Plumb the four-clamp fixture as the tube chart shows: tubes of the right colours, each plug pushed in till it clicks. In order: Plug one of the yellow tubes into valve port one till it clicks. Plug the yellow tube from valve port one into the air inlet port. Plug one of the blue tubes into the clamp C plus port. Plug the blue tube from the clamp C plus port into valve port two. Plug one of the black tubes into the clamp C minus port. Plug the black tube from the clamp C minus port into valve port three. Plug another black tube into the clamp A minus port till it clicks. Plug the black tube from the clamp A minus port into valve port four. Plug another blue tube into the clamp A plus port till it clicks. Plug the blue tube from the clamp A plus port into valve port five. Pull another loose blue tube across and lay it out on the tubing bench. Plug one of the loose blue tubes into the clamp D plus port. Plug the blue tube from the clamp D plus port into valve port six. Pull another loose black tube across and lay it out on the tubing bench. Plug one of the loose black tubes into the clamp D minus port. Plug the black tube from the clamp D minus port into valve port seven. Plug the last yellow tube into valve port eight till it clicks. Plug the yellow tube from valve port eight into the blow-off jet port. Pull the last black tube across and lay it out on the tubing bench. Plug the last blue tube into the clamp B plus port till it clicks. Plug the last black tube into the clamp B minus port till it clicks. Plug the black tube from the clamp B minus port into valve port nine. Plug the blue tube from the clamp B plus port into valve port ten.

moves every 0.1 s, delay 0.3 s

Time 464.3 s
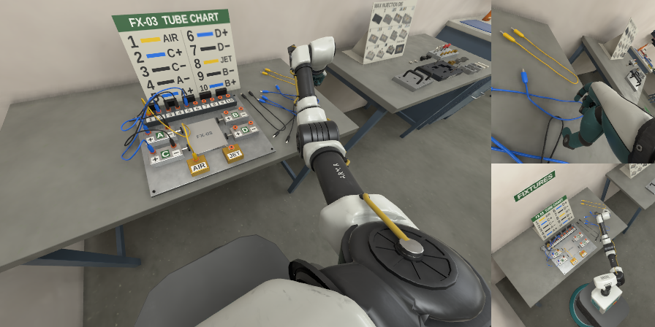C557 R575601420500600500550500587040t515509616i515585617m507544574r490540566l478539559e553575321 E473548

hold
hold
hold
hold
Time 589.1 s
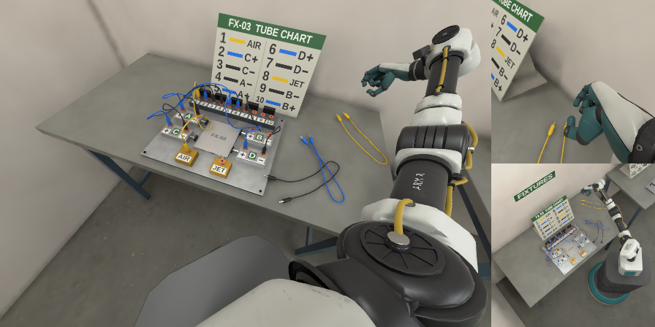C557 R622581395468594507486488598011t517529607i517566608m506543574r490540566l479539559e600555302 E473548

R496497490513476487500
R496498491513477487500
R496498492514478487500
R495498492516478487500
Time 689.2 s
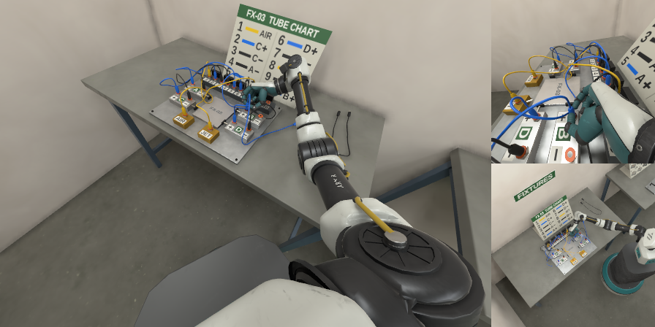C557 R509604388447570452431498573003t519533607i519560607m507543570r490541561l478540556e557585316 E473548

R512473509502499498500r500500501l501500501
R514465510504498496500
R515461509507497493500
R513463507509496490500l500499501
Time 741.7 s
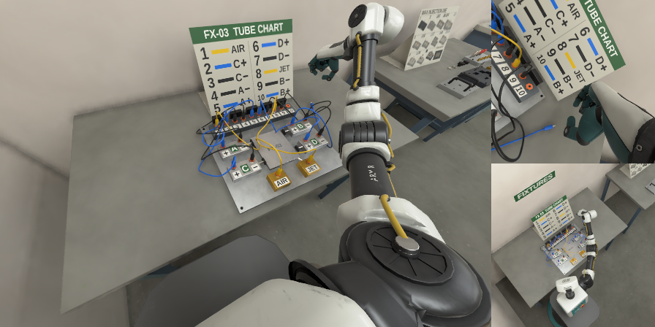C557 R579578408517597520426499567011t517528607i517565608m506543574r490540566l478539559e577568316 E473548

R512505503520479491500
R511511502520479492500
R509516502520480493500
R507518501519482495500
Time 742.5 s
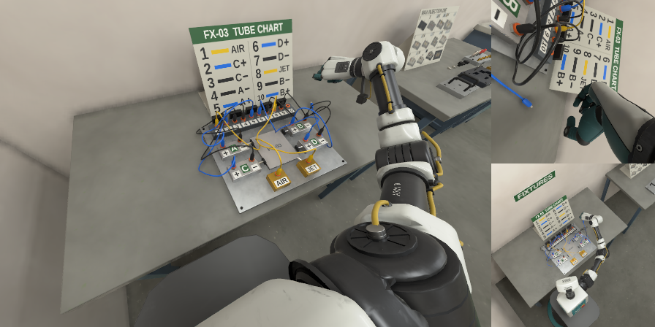C557 R588586414511564576401500514011t517528607i517565608m506543574r490540566l478539559e600568299 E473548

R499506498
R499501498
hold
hold
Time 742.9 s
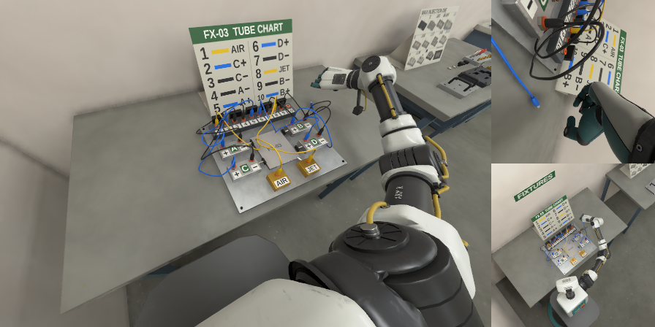C557 R589592415508561579401500510011t517528607i517565608m506543574r490540566l478539559e600569297 E473548

hold
hold
hold
R499497497
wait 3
R500504498
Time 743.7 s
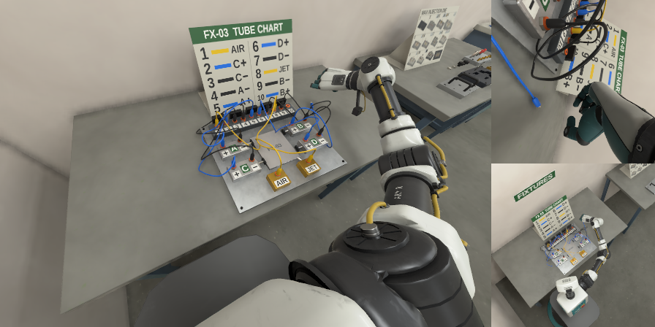C557 R588593415508562578401500510011t517528607i517565608m506543574r490540566l478539559e600569297 E473548

R500511498
R499515498
R499515499
R499514499
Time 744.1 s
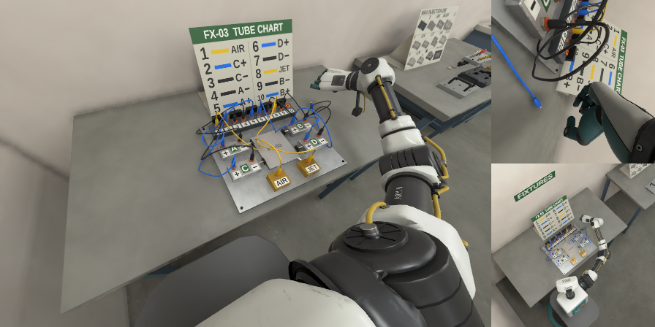C557 R589594414508562578401500510011t517528607i517565608m506543574r490540566l478539559e600569297 E473548

R499514499
R499514498
R500514499
R500514499
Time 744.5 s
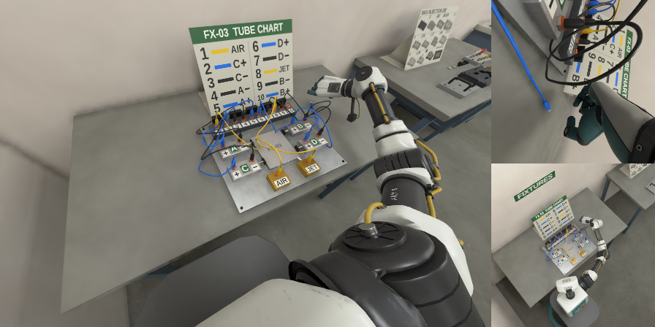C557 R588602415508562578401500510011t517528607i517565608m506543574r490540566l478539559e599573297 E473548

R499514499
R499514499
R499514498500499500500
R499512498
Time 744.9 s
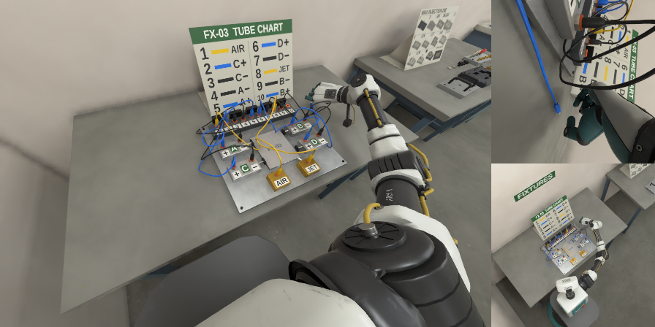C557 R589609415508561578401500510011t517528607i517565608m506543574r490540566l478539559e597576298 E473548

R499509498
R499507498
R500505498t500505500i500495500
R500503498
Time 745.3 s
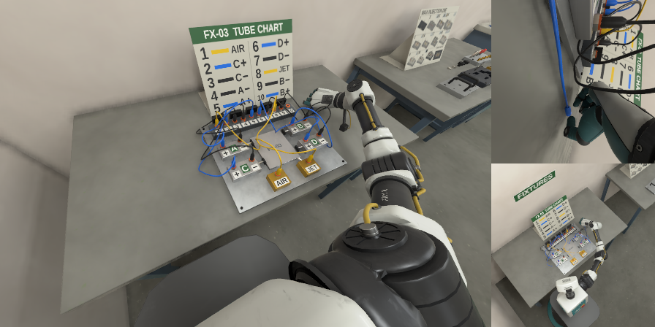C557 R588614415507562578400500509011t517528607i517565608m506543574r490540566l478539559e595578298 E473548

R499501498i501495500
Ri501495500
R500501498i501494500
Rt501502500
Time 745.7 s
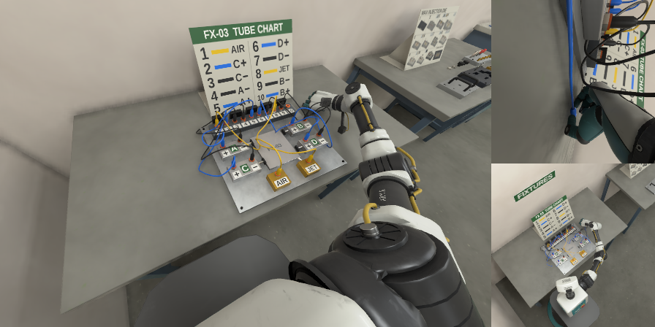C557 R588616415507561579400500509005t517532607i518562608m506543574r490540566l478539559e594579299 E473548

R501501498i500499500
R501498498t501504497i501494496m500500499r500500499
R500495498t501510494i502489493m500500497r500500497l501500498
R500490498t502514491i503485490
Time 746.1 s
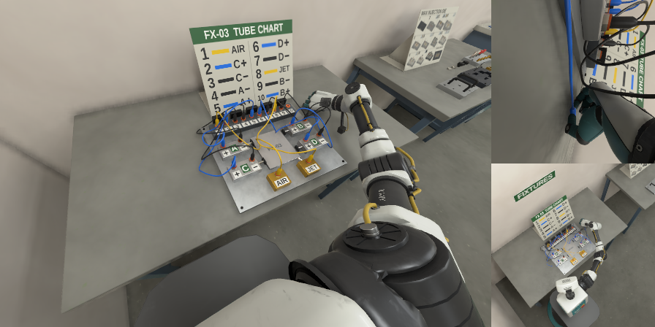C557 R588616416507561579400499509002t517533607i518559609m506543574r490540566l478539559e594579299 E473548

R500484498t501510495i502489494m500500497r500500497l501501497
R499481498t500505498i501494497m500500497r500500497
R499482498m500500497l501500497
R499488498t500505497m500500497r500500497l500500498
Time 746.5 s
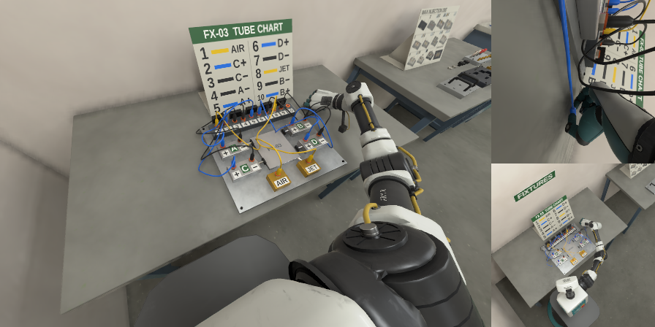C557 R588614415507562578400500510001t518534606i519558608m506543571r490540564l479539558e594578298 E473548

Rt500506497i501492497m500500497l500500498
Rt500507497m500500497r500501497l500500498
R500497498
Ri502492496m500500497r500501497l500501498
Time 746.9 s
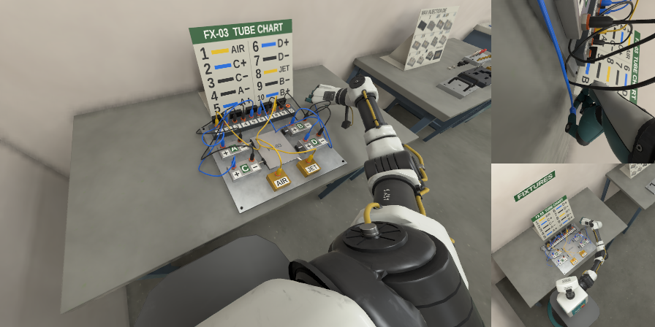C557 R588609415507562578400500509001t518534606i518558608m506543568r490540560l479540554e596576298 E473548

hold
R499496498
R499485498m500501499r499501499l500501499
R498471497
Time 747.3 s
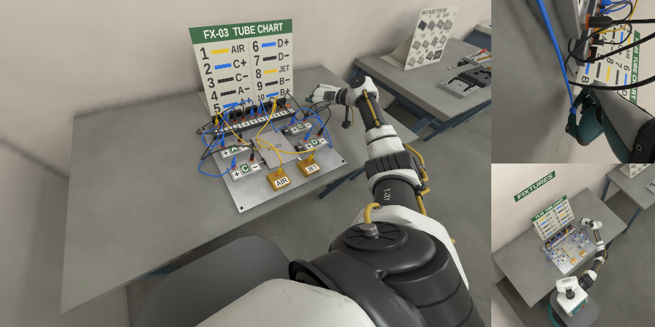C557 R588609415507562578400500510001t517534606i519557609m506543564r490541557l479540552e596576298 E473548

R496454496
R493443495
R490436494
R484436492
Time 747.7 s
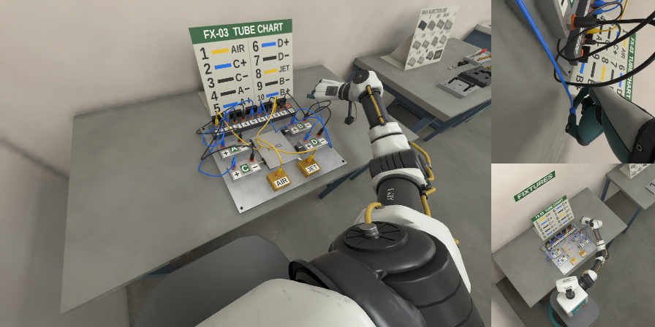C557 R588599415507562578400500510002t517534606i519557609m506544563r490542556l478541551e599572297 E473548

R471449486
R458466481500501500500
R459484481500506500500t502508496i501492495m500501500r500501499
R466494484500511501500t501507496i500493495
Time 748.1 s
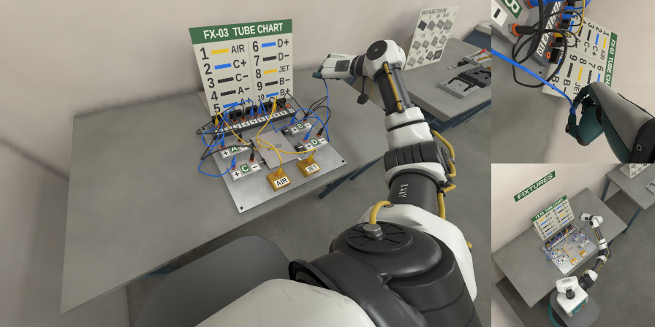C557 R581576412508562578400500510002t517534606i519557609m506544563r490542556l478541551e602565297 E473548

R474499488499515501500
R480499491497517502500t501507497
R485498494490519504500
R488498496484519507500t501508496i502492495
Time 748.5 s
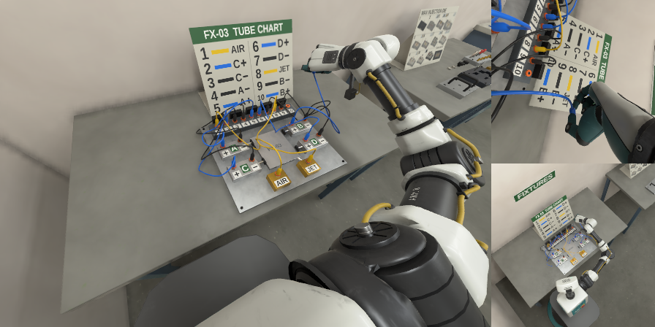C557 R568572406516562577402500520002t518534606i518557608m506545563r490543556l478541551e606562293 E473548

R488498496479517510500t501510495i502490495
R490500495477516512500t501511494i502489494
R491500495477516514500t501513493i502488493
R493502496477515515500t501515492i503486491
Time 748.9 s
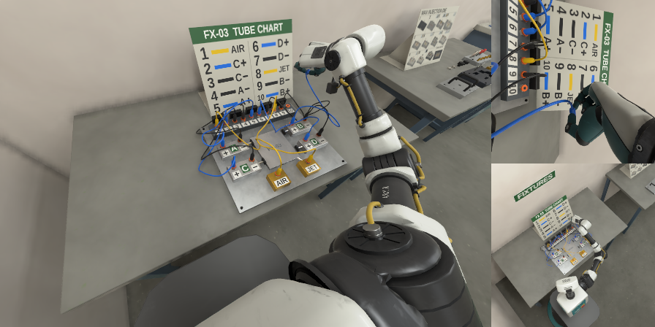C557 R563573404529578556412498547002t518534606i519557608m506545563r490543556l478541551e589578304 E473548

R494502497478514516500t501514493i503487492
R494503497479514517500t502515492i503486491
R495504497480514519500t501513493i502487492
R496505497481514520500t501509495i502491495m500500499l500501500
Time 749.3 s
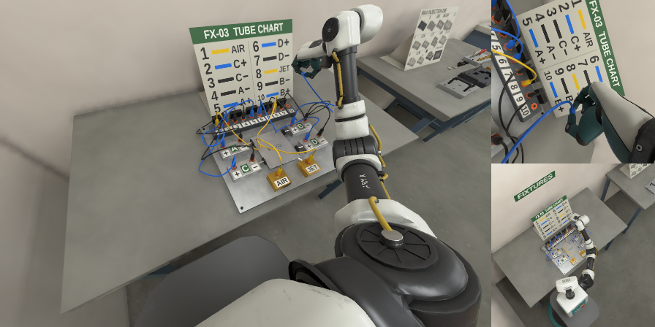C557 R559575401518596522424499565002t518534607i518557608m506545563r490543556l478541551e575576314 E473548

R497506497482513521500t500507496i500493496
R497507497483513522500i498493496
R497508497484513523500t501507497
R498509497485513524500m500500501
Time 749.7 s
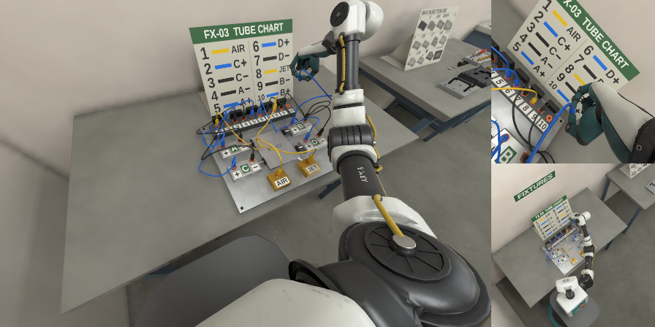C557 R557578399491599493439500579002t517534606i520557608m506545562r490543556l478542551e572571317 E473548

R499511497487513525500
R499515497488512524500
R498523497492509518500t501509496i501491495
R498531497496506510500t501508496i501492495
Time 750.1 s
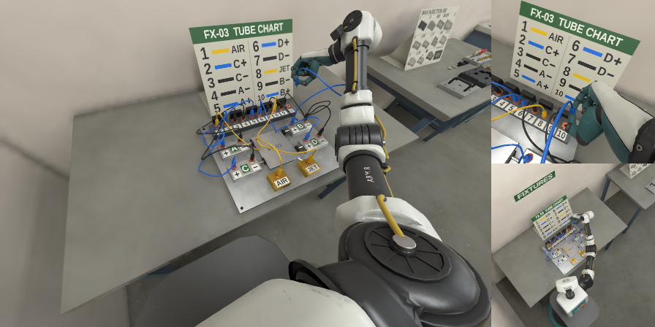C557 R554581398461589478452500588002t518534606i519557608m506545562r490543556l478542551e576570316 E473548

R498531497498503504500t501507496i501493496
R499525498
R499515498
R499507498
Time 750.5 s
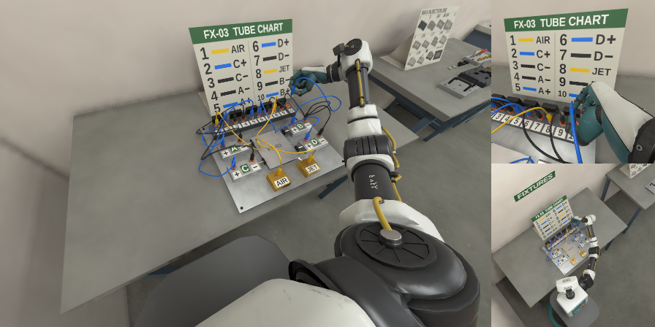C557 R553593398439576475463500593002t518534607i518557608m506545563r490543556l478542551e583576309 E473548

R500501498
hold
hold
R499498498
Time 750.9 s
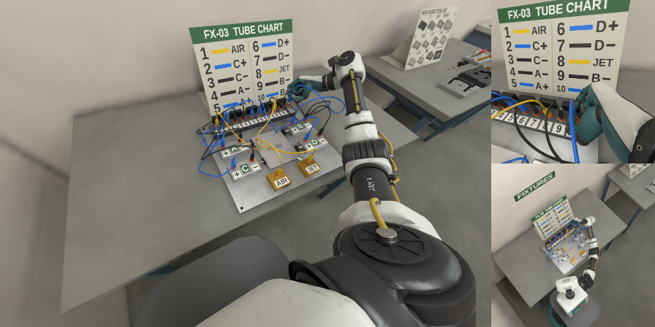C557 R553598398439575475463500593002t518534606i518557608m506545563r490543556l478542551e583577309 E473548

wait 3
R501499499503500499500
R502500499505500499500
R502502499504500499500
R501502499
R499502499
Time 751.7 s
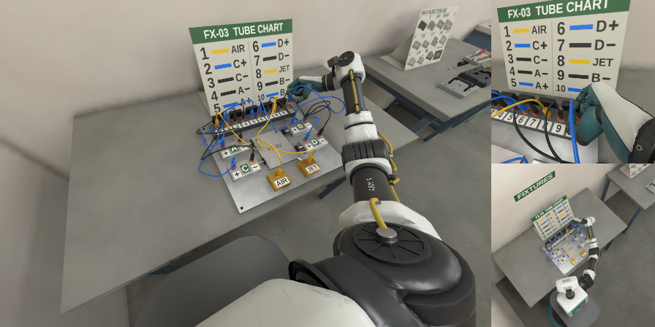C557 R553599398440577477463498593002t518534606i518557608m506545563r490543556l478542551e584578308 E473548

hold
hold
hold
hold
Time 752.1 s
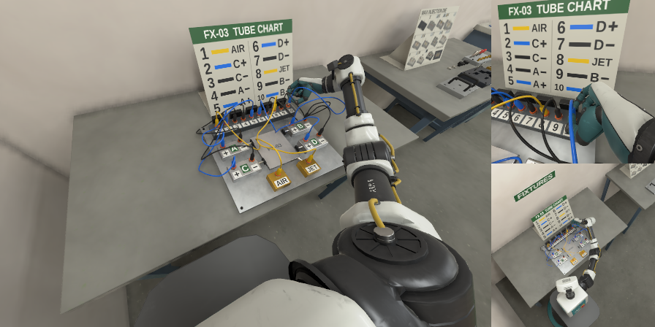C557 R554600399440577479463497593002t518534606i518557608m506545563r490543556l478542551e584578308 E473548

hold
R500498498
R500500498
R500501498
R499501498
R499500498
hold
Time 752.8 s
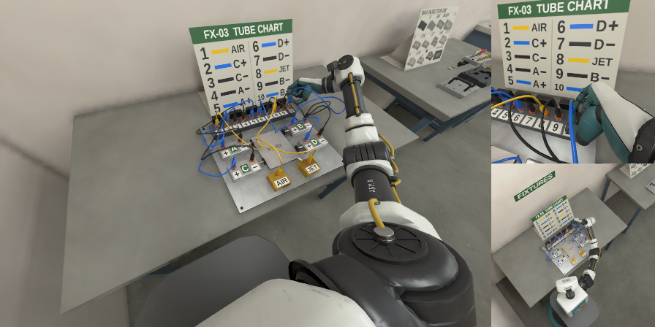C557 R554601399440577479463497593002t518534606i518557608m506545563r490543556l478542551e584578307 E473548

R500499497
hold
R500500498
Rt500508496i501492495
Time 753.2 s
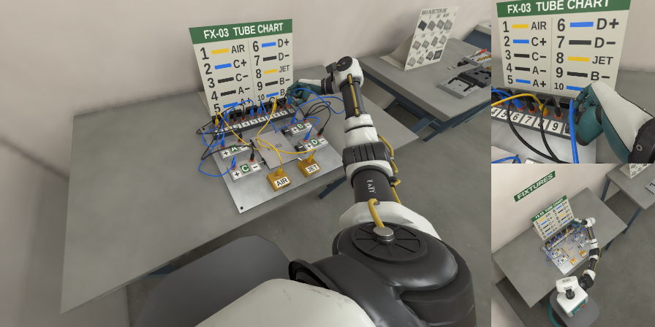C557 R554602399440577479463497593002t518534606i518557608m506545563r490543556l478542551e584578307 E473548

R499501498t500510495i502490494
R500502498t500511494i502489493
R500502498t501513494i503488493
Rt501514492i503486492
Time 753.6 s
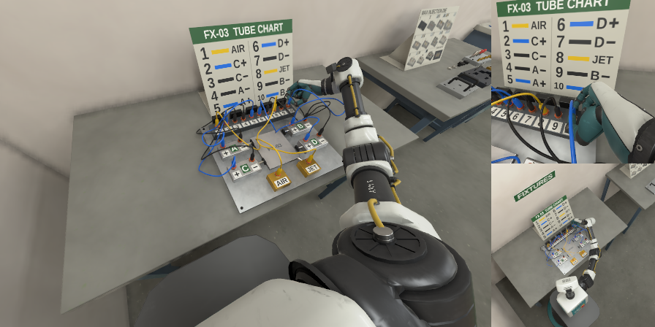C557 R554602399440577479463496593002t518534606i518557608m506545563r490543556l478542551e584579307 E473548

R499501498t501516491i503485491
hold
R499501498
hold
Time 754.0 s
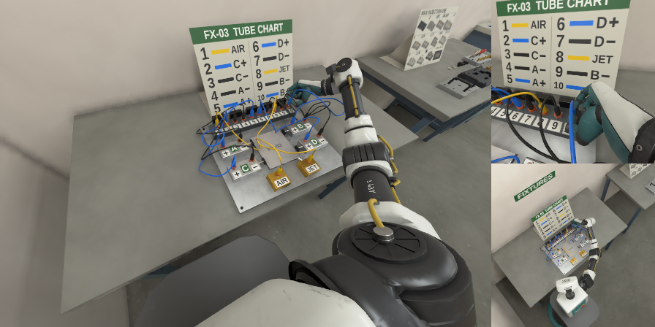C557 R554602399440577479463496593002t518534606i518557608m506545563r490543556l478542551e584579308 E473548

hold
hold
R499500498t502521487i503480486
R500501498t502522486i504479485
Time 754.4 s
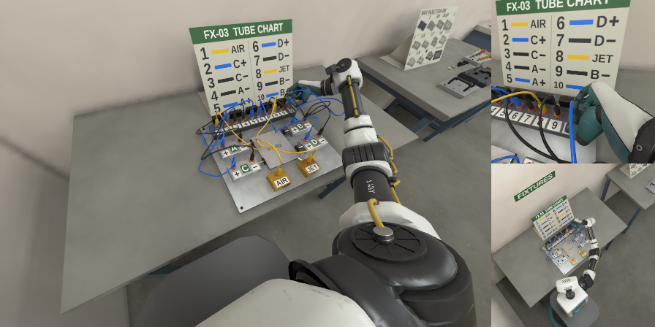C557 R554603399440577479463497593002t518534606i519557608m506545563r490543556l478542551e584579307 E473548

R500504498
R500507498t502523486
R500510498
R500512498
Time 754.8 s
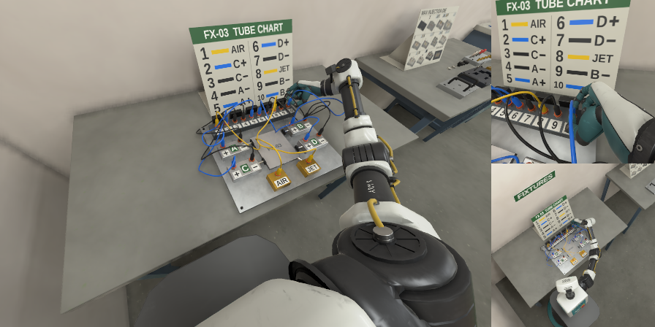C557 R554603399440577479463496593002t518534606i519557608m506545563r490543556l478542551e584579308 E473548

R500512499
R500512498
hold
hold
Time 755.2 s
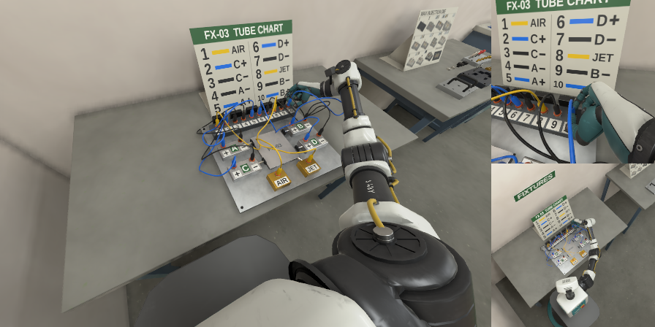C557 R554604399440577480463496593002t518534606i519557608m506545563r490543556l478542551e584579308 E473548

R500504498499500499500t501518490i503483490
R500498497500500500500t500506497i501494497
R500497497t500499500i500501500
R499496497500500499500t500496500i500503500
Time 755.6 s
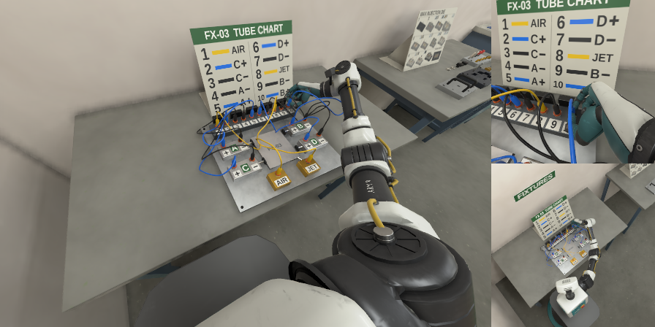C557 R554604400440577480463495593002t518534606i519557608m506545563r490543556l478542551e584579309 E473548

R499493497500500496500
R498488497501501493500i500502500
R497486498502501491500t500501500
R498487498502500491500t500501500i499502500m500499503r500498502l501499502
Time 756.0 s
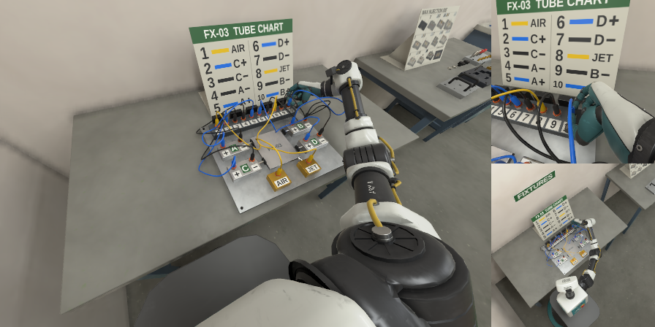C557 R554604398441578480463495593005t518532606i519559608m506545563r490543556l478542551e585579306 E473548

R497488499501500491500m500498507r500499503l500499502
R498489499501500491500t499500500m500498507r500498507l501498505
R498492498m500499507l501497504
Rm500500505l501498505
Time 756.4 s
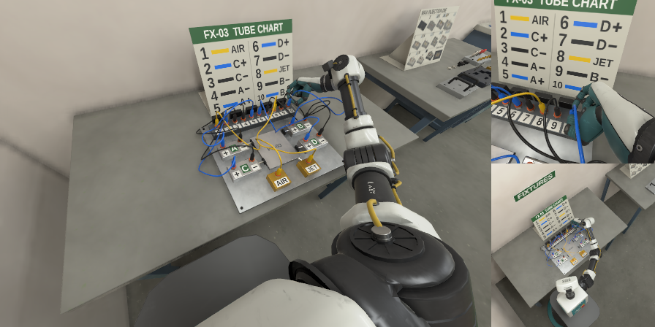C557 R554600398451585482463498593006t518532606i518561608m506545564r490542557l478542552e584579307 E473548

R500498498500500499500m500500502r500500502l500499504
Rm500501502r500500502
Rr500500502
Rr500500502l501500501
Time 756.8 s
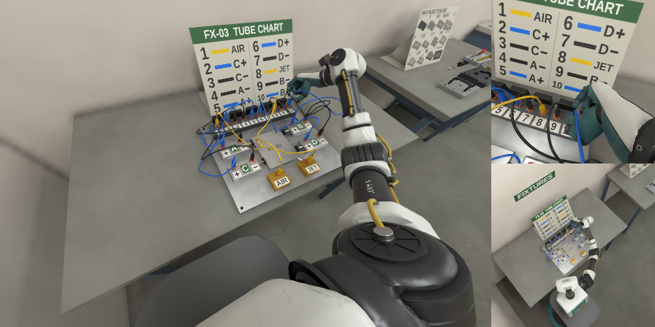C557 R554598398456588483463500593006t518532606i518562608m506543572r490540563l479539556e584579307 E473548

hold
Rt500505500i501495500r500500501
hold
R500499499i500495500
Ri500495500
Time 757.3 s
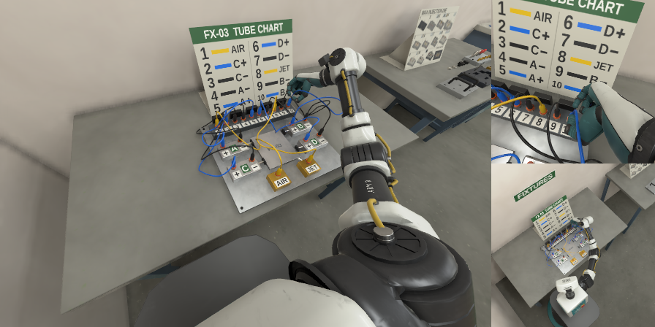C557 R554598398457588482463500593006t518532606i518562608m507544574r490540565l479539560e583579308 E473548

Ri500495500
Rt500501500i501495500
Rt500497500i501495499
R499499498i501494498
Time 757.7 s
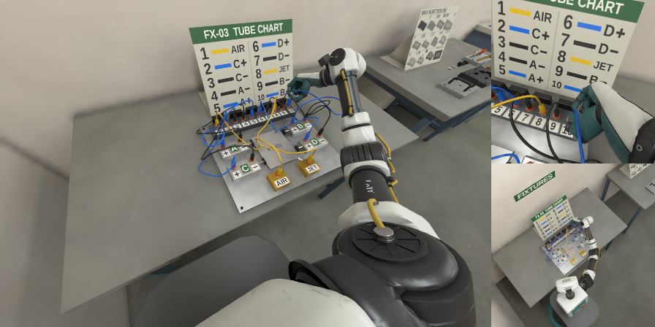C557 R554598399457588482463500593000t518537606i519556608m507544574r490540566l479539560e583579308 E473548

hold
R499500498t500505498i501496497
R500500499t501515493i502489492m500500497r500500498l500500498
R500502499t502522487i504483486r500500497l501500497
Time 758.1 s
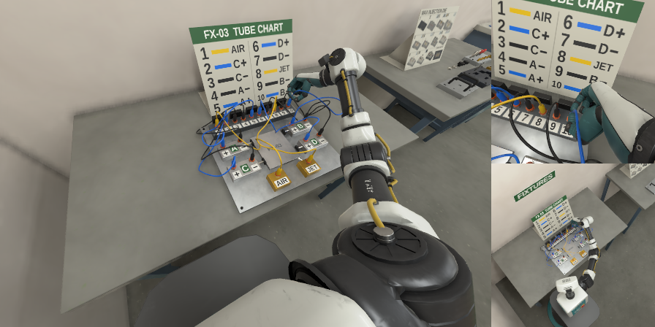C557 R554598399457588483463500593000t518534606i519552608m507544574r490540566l479539560e583579308 E473548

R499503498t502522486i504481485m500500497
R499504498t502522486i504481485m500500497r500500497l501501497
R500506499m500500497r500500497
R500508500m500500497l500500498
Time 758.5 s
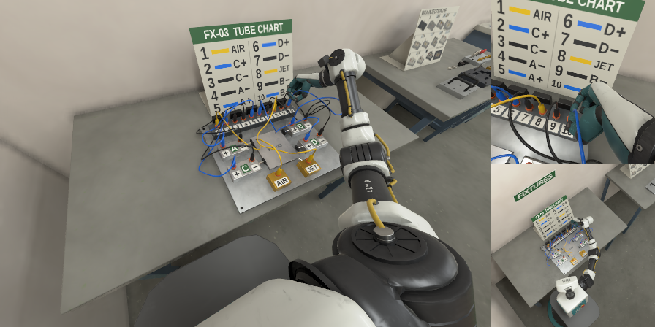C557 R554599399457588482463500593000t518537606i520550607m507544572r490540564l479539558e583579308 E473548

R499510499m500500497r500500497l500500498
R499511499m500500497l500500498
R499512499m500500497r500501497l500501498
Rm500500497l500501498
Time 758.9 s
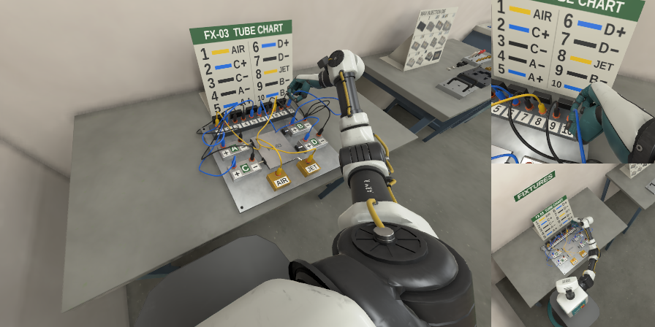C557 R554599400457589483463500593000t518538605i520550606m507544568r490540561l479540555e582580309 E473548

Rr500501498
Rm500501498r500501499l500501499
Rr500501499l500501499
hold
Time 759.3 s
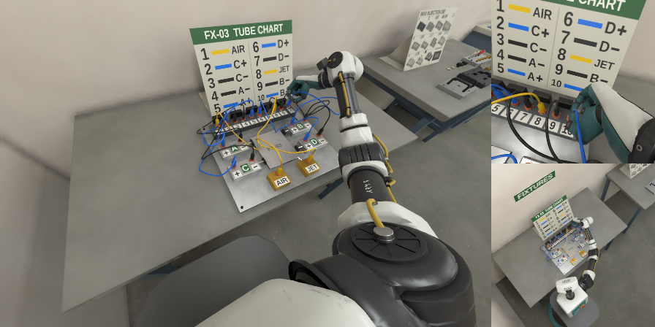C557 R554600400457589483463500593000t518538605i520550606m507544564r490541557l478540552e582580309 E473548

R499505499t502519489i504484488
R500499499500500500500t500508496i501495496m500501503r500499502l500500502
R500496498t499496501i498510501m500497507r500499507l500499503
R500496498t499491502i498515501m499498510r500499506l501498507
R499495498t499489503i498516502
Rt500492502i499509501r500500502
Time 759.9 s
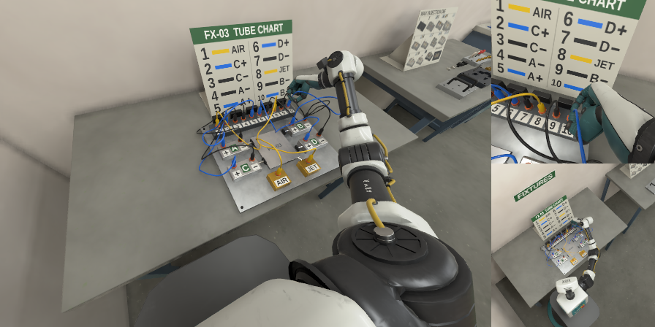C557 R554600399457589483463500593000t518538605i519551606m507545564r490541557l478541552e583580308 E473548

R503492500t499490500i499509500m500501502r500500502l500500502
R511488503t498485505i498517507
R519479507t497485508i498517510r500500502
R524470509t497489508
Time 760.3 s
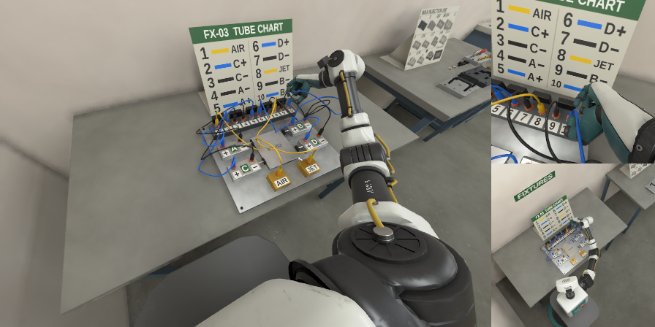C557 R554599399457589483463500593012t517528607i517567608m506543573r490541563l479539558e583580307 E473548

R519459507501500500500t498494504
R509450501501501500500t500496502
R497450494502502500500
R489456488503504500500
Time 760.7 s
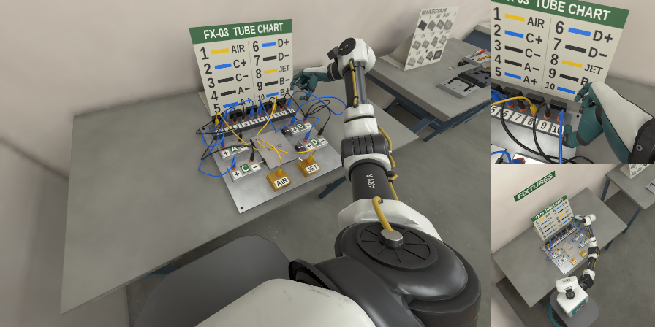C557 R562590402456588483463499593038t514511615i515585617m506544574r490540565l479539559e580570314 E473548

R487467486504504500500
R489476488504504500500
R492485492
R495492496501502500500
